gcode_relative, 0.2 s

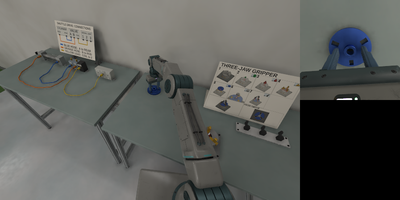R 735 206 22, 0 -1 -100, -51 86 0, 52. Base. Camera 3 159 674, 68 7 -73, 11 -99 0

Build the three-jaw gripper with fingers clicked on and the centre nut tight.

G91 G1 X0.2 Y0.1 Z-0.4 A0.0 B0.0 C0.0 S0.2
